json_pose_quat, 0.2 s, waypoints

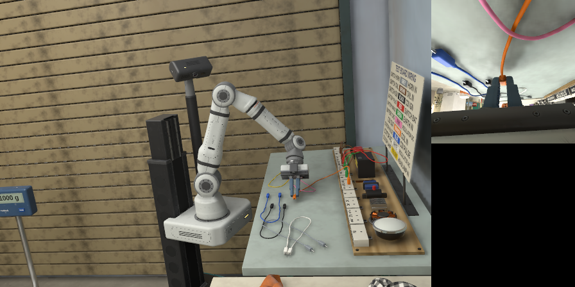R 466 13 852, 20 -67 -71, 96 28 0, 11. Base. Camera 1146 -1566 1534, -53 81 -25, 85 51 -12
{"arm": {"position": [0.466, 0.013, 0.852], "rotation": [0.305, 0.555, 0.740, -0.227], "gripper": 0.011}, "base": [0.000, 0.000, 0.000]}

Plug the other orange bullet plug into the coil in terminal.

{"arm": {"position": [0.480, 0.016, 0.899], "rotation": [0.283, 0.613, 0.715, -0.181], "gripper": 0.000}}
